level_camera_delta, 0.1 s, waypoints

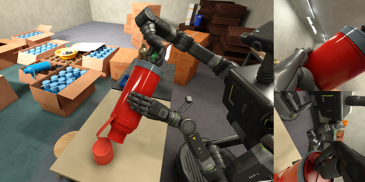R 75 273 529, -33 69 -64, 94 21 -27, 0, tips 16 39 124, 21 53 126, 5 53 125, -12 50 119, -27 49 109. L 25 373 430, -76 8 64, 49 71 50, 96, tips -4 3 122, 20 -126 111, 3 -126 114, -14 -125 110, -29 -120 90. Camera 634, 2 62 79, 100 -4 0

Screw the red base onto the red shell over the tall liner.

R502501498496506493500t505546470i496468483m500490495r500500501l500501500 L502496501499500501500t503466503i501508505m501506502r501506503l501503503
